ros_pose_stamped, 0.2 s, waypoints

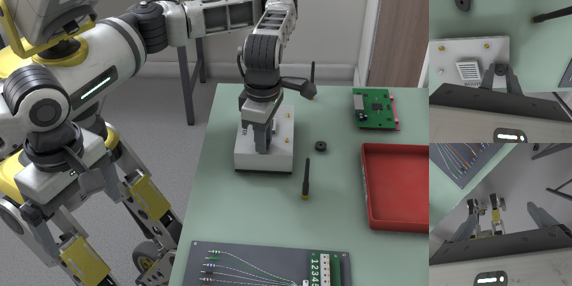R 301 -221 213, 0 0 -100, 0 -100 0, 110. L 362 181 76, 1 0 -100, 18 -98 0, 24. Base. Camera 733 -459 725, -46 60 -66, 82 56 -7
right_pose: {position: {x: 0.3010, y: -0.2211, z: 0.2127}, orientation: {x: -1.000, y: 0.000, z: 0.000, w: 0.000}}
right_gripper: {position: 0.1100}
left_pose: {position: {x: 0.3621, y: 0.1813, z: 0.0764}, orientation: {x: -0.996, y: -0.090, z: -0.003, w: 0.000}}
left_gripper: {position: 0.0245}
base: {forward: 0.0000, left: 0.0000, turn_left: 0.000}

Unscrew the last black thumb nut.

right_pose: {position: {x: 0.3003, y: -0.2220, z: 0.2132}, orientation: {x: -1.000, y: 0.000, z: 0.000, w: 0.000}}
left_pose: {position: {x: 0.3620, y: 0.1809, z: 0.0762}, orientation: {x: -0.949, y: -0.316, z: -0.003, w: 0.001}}
left_gripper: {position: 0.0166}
